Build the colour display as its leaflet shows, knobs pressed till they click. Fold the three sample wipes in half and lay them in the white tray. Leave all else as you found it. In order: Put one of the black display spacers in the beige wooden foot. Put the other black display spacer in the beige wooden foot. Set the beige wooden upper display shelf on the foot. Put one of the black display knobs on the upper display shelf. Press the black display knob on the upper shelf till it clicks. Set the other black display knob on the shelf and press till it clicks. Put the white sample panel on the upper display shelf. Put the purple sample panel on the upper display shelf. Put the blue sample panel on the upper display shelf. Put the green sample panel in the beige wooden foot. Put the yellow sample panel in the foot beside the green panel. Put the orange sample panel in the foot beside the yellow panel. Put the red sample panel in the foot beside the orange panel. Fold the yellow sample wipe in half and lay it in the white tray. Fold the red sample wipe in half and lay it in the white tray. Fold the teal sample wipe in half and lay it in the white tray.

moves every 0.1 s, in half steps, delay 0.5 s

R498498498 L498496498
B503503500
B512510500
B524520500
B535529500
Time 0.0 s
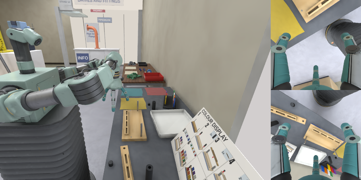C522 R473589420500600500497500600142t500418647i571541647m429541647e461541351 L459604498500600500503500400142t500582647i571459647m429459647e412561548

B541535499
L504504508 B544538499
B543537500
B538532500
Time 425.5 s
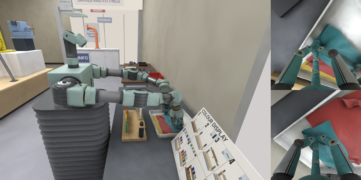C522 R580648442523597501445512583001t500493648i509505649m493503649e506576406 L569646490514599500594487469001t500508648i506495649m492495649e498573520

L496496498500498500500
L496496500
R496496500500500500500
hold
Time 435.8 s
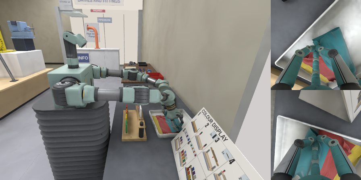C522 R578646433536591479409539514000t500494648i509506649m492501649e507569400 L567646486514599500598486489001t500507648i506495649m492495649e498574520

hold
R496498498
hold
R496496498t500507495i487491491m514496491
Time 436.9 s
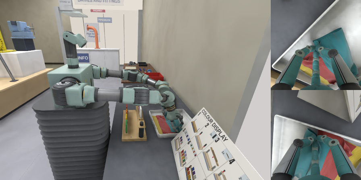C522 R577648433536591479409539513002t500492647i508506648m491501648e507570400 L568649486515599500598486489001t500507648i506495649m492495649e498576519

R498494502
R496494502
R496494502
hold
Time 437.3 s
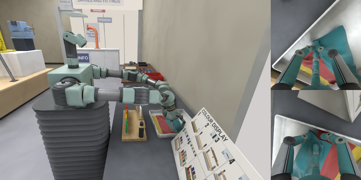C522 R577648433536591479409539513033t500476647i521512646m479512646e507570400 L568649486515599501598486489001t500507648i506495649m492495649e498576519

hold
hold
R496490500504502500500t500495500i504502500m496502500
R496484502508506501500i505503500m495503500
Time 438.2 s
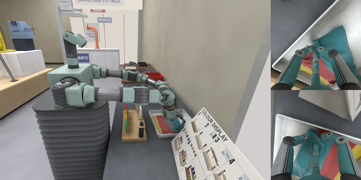C522 R578647434536591479409539514037t500473647i523513646m477513646e507570401 L568649486515599501598486489001t500507648i506495649m492495649e498576519

R491470507524524508500
R491472507524524508500
R489474507524524508500
R489476507522524508500
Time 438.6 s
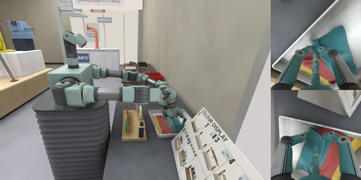C522 R577642435532593485409535524044t500470647i526515646m474515646e507568398 L568649486515599501598486489001t500507648i506495649m492495649e498576519

R490478505520522505500
R492482503516518505500 Lt500485492
R494486504512512503500
hold
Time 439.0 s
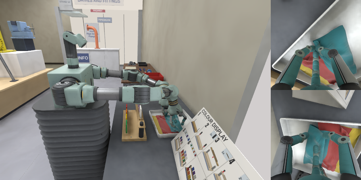C522 R576638437527596492412528539044t500470647i526515646m474515646e507566396 L568649486515599501598486489001t500507648i506495649m492495649e498576519

hold
R496496500
hold
hold
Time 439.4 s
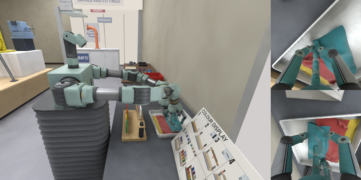C522 R575635438523597500417520551044t500470647i526515646m474515646e507565393 L568649486515599501598486489001t500507648i506495649m492495649e498576519

R494492498502502500500t500492500i507504500m493504500 L496486498
R490486493502504502500 L498474494500498498500
R487478489504508504500 L501456490
R483472485506510504500 L503444486500498496500
R481468483508512505500 L505436482498498494500
R479466482508512505500 L505432482498496494500
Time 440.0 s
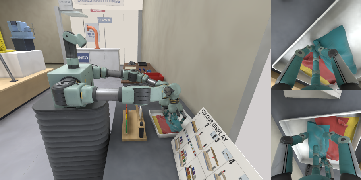C522 R575634438523597501418519553044t500470647i526515646m474515646e507565393 L568649486515599501598486489001t500507648i506495649m492495649e498576519

R479466480508512505500 L505430482
R479466482510510507500 L503428482500498496500
R479468482510512507500 L501430482500498496500
R479466482510514507500 L499430482500498496500
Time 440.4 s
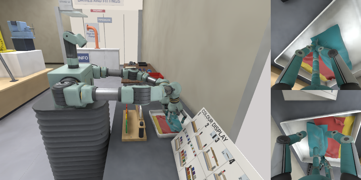C522 R573631437521598502419516557059t500462647i533519646m467519646e507563390 L569643485516599501598484490001t500507648i506495649m492495649e498573519

R477466482511520509500 L497432482498496496500
R477468482511524509500 L495432484498494498500
R477470482513526511500 L495432484498494498500
R479470484513526511500 L493432485498494500500
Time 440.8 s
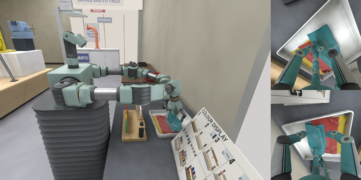C522 R570627434519598506423511563060t500462647i533519646m467519646e506561385 L570632482519598501598482492001t500507648i506495649m492495649e498566518

R483476487509520509500 L493432485498494500500
R486484493506514504500 L491432485498494500500
R492490497 L491430483500494500500
R492492497502506502500 L491430483500494500500
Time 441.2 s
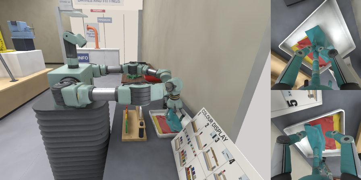C522 R567621431515598510431503572060t500462647i533519646m467519646e505558378 L570620478520598501598480494001t500507648i506495649m492495649e498558516

R488486493506510504500 L491430485500494500500
R483480489510518507500 L489432487498494500500
R481474487513524509500 L487432489498494500500
R479472486513526511500 L485432489498494500500
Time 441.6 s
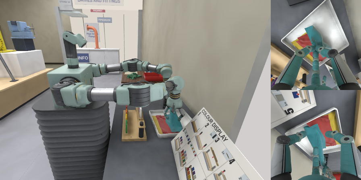C522 R565619429512598513438497578060t500462647i533519646m467519646e504557375 L570611476520598500598480497001t500507648i506495649m492495649e498554515

R479472484513526511500 L483432491498494502500
R479472486513524513500 L480432495500494504500
R479474484515522513500 L478432498500494506500
R479476486515520513500 L476432498499496508500
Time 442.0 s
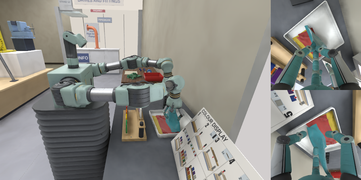C522 R564617428511598516443493582060t500462647i533519646m467519646e503557373 L569601474520598501598480501000t500507648i506495649m492495649e497547512

R483478487515518513500 L474432502497496508500
R483482489513518513500 L472432504497496508500
R487484491511516511500 L470432506499494508500
R486484493509514509500 L470434506499494508500
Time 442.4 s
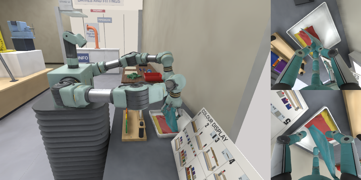C522 R561613426507597522456483588060t500462647i533519646m467519646e502556368 L567590472519598501598481504000t500507648i506495649m492495649e496541510

R488486495509512509500 L468434506499494508500
R488486495509512509500 L467434508499494508500
R488488495509510509500 L469440508499494508500
R490488495508510507500 L472446506499496508500
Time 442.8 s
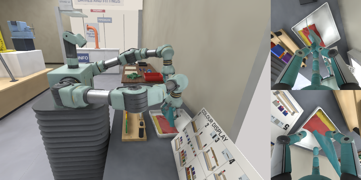C522 R558610424503596529467473591060t500462647i533519646m467519646e500556364 L563580472515599500599485507000t500507648i506495649m492495649e494535507

R492490495506508504500 L478458504
R494492498504506504500 L482468505500498504500
R494494500 L486480505
hold
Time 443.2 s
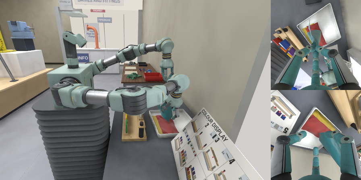C522 R557608423501594534475467591060t500462647i533519646m467519646e499557361 L559569473510599501599490510000t500507648i506495649m492495649e491529504

hold
hold
hold
L492500501
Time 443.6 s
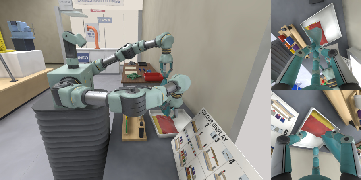C522 R556607422499593537480463591060t500462647i533519646m467519646e499557359 L557562473507600501599493512000t500507648i506495649m492495649e489525498

hold
R498498504
hold
L492500503498500500500
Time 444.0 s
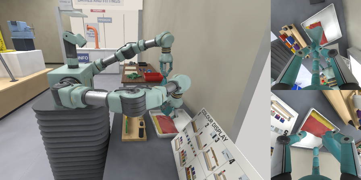C522 R556607422499593537480463591060t500462647i533519646m467519646e499557359 L556562473507600501599493512000t500507648i506495649m492495649e489525498

R498496504
hold
hold
hold
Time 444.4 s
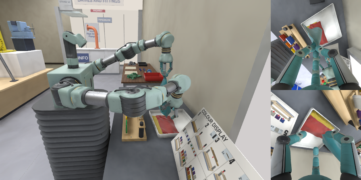C522 R556607422499593537480463591060t500462647i533519646m467519646e499557359 L556562473507600501599493512000t500507648i506495649m492495649e489525498

hold
hold
hold
hold
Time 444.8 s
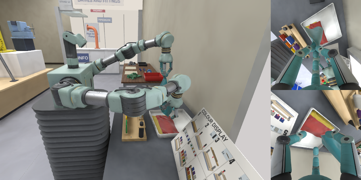C522 R556607422499593537480463591060t500462647i533519646m467519646e499557359 L556562473507600500599493512000t500507648i506495649m492495649e489525499

hold
hold
hold
hold
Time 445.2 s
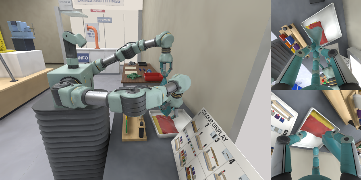C522 R556607422499593537480463591060t500462647i533519646m467519646e499557359 L556562473507600500599493512000t500507648i506495649m492495649e489525499

hold
hold
hold
hold
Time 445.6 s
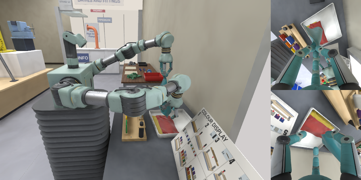C522 R556607422499593537480463591060t500462647i533519646m467519646e499557359 L556562473507600500599493512000t500507648i506495649m492495649e489525499

hold
hold
hold
hold
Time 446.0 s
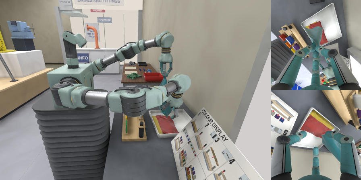C522 R556607422499593537480463591060t500462647i533519646m467519646e499557359 L556562473507600500599493512000t500507648i506495649m492495649e489525499

hold
hold
hold
hold
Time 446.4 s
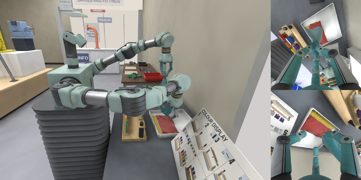C522 R556607422499593537480463591060t500462647i533519646m467519646e499557359 L556562473507600500599493512000t500507648i506495649m492495649e489525499

hold
hold
hold
hold
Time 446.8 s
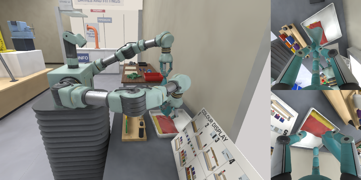C522 R556607422499593537480463591060t500462647i533519646m467519646e499557359 L556562473507600500599493512000t500507648i506495649m492495649e489525499

hold
hold
hold
hold
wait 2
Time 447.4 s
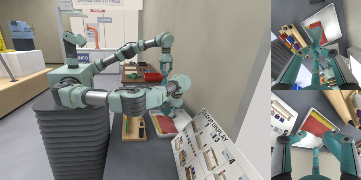C522 R556607422499593537480463591060t500462647i533519646m467519646e499557359 L556562473507600500599493512000t500507648i506495649m492495649e489525499

hold
L494500504500492500500
L494500506500484500500
L494500506498472500500
L492500505498462500500
L492500505496456500500
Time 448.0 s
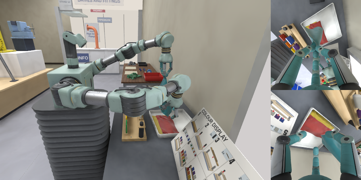C522 R556607422499593537480463591060t500462647i533519646m467519646e499557359 L556562473507600500599493512000t500507648i506495649m492495649e489525499

L491500507496454500500
L491500507496452500500
L491500507498452500500
L492500505498452500500
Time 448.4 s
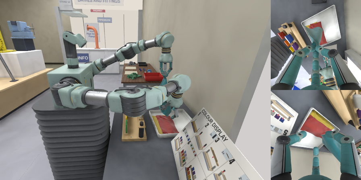C522 R556607422499593537480463591060t500462647i533519646m467519646e499557359 L556562473507600500597494524000t500507648i506495649m492495649e489525499

L492500505498452500500
L492500505496452500500
L493500508496452500500
L493500508496452498500
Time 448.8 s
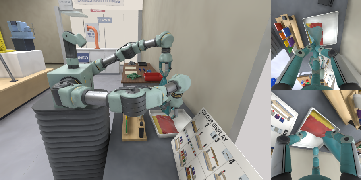C522 R556607422499593537480463591060t500462647i533519646m467519646e499557359 L556562474507600500589494545000t500507648i506495649m492495649e489525500

L492500505496454500500
L492500505496454500500
L492498505496452500500
L494500506498452500500
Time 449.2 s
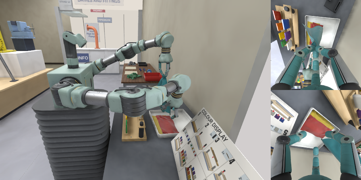C522 R556607422499593537480463591060t500462647i533519646m467519646e499557359 L556562474506600500574495567000t500507648i506495649m492495649e489525500

L494500506498452500500
L494500506498452500500
L491500507496452500500
L491498507496452500500
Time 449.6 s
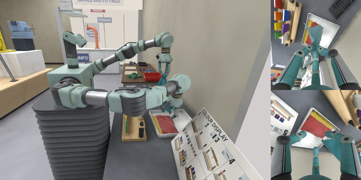C522 R556607422499593537480463591060t500462647i533519646m467519646e499557359 L556562475507600500554496584000t500507648i506495649m492495649e489525501

L491498507496452500500
L492500505496452500500e508512503
L492500505496452498500
L494500506496452498500
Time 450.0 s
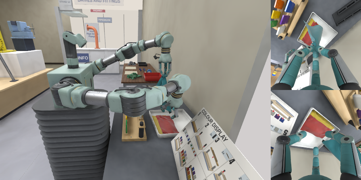C522 R556607422499593537480463591060t500462647i533519646m467519646e499557359 L556562475506600501530497595000t500507648i506495649m493495649e489525501

L494500506496452500500
L494498506496452500500
L494498506496454500500
L494498506498454500500
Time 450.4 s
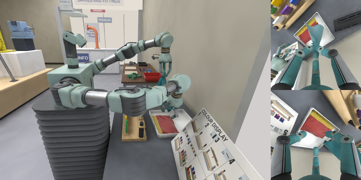C522 R556607422499593537480463591060t500462647i533519646m467519646e499557359 L555562476507600500504499600000t500507648i506495649m493495649e490525503

L494500506498452500500
L494500506496452500500
L494500506496452500500
L494498506496452500500
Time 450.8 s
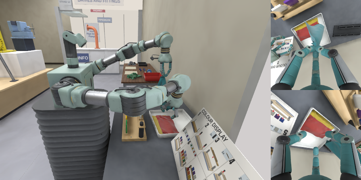C522 R556607422499593537480463591060t500462647i533519646m467519646e499557359 L555562476507600500475502597000t500507648i506495649m493495649e490526505

L492498505496454500500
L492498505496456500500
L492500505498462500500
L494500504498470500500
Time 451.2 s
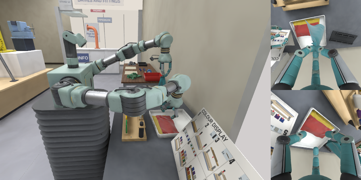C522 R556607422499593537480463591060t500462647i533519646m467519646e499557359 L555562477507600501454503589000t500507648i506495649m493495649e490526505

L494500504498478500500
L494498502498486500500
hold
hold
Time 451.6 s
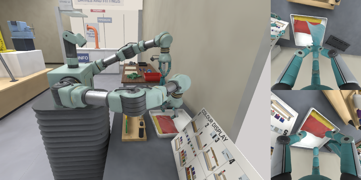C522 R556607422499593537480463591060t500462647i533519646m467519646e499557359 L555562477507600500433504574000t500507648i506495649m493495649e490526506

hold
hold
hold
L494500504
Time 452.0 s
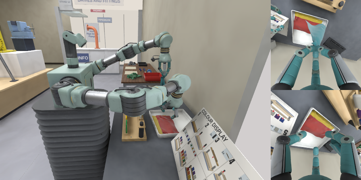C522 R556607422499593537480463591060t500462647i533519646m467519646e499557359 L555562477507600500424505565000t500507648i506495649m493495649e490526507

L494502506
hold
hold
hold
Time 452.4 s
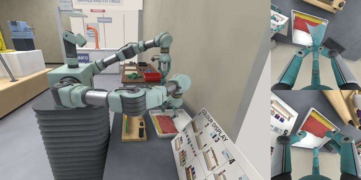C522 R556607422499593537480463591060t500462647i533519646m467519646e499557359 L555562477507600500424505565000t500507648i506495649m493495648e490526507

hold
hold
hold
hold
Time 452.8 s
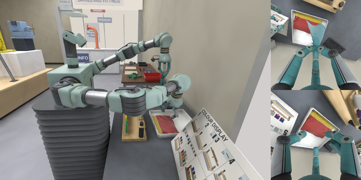C522 R556607422499593537480463591060t500462647i533519646m467519646e499557359 L555563478507600500424505565000t500507648i506495649m493495648e490526507

hold
hold
hold
hold
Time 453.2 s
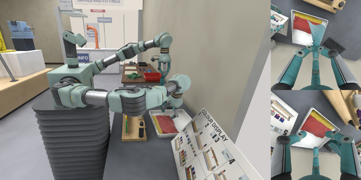C522 R556607422499593537480463591060t500462647i533519646m467519646e499557359 L555563478507600500424505565000t500507648i506495649m493495648e490526507

hold
hold
hold
hold
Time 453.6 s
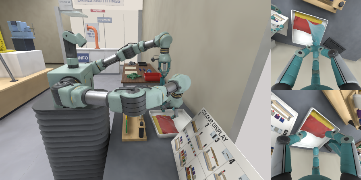C522 R556607422499593537480463591060t500462647i533519646m467519646e499557359 L555563478507600500424505565000t500507648i506495649m493495649e490526507

hold
hold
hold
hold
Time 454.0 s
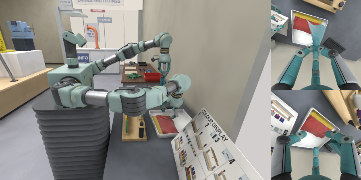C522 R556607422499593537480463591060t500462647i533519646m467519646e499557359 L555563478507600500424505565000t500507648i506495649m493495649e490526507

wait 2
R493500510502504500500
R489502517504506500500
R482506527506512500500
R475508536506516500500
R471510542508518501500
R471510544508518503500
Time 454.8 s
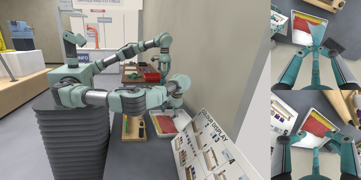C522 R556607422499593537480463591060t500462647i533519646m467519646e499557359 L555563478507600500424505565000t500507648i506495649m493495649e490526507

R471510546508520503500
R471510546508520503500
R471510546510520501500
R471512546510520501500
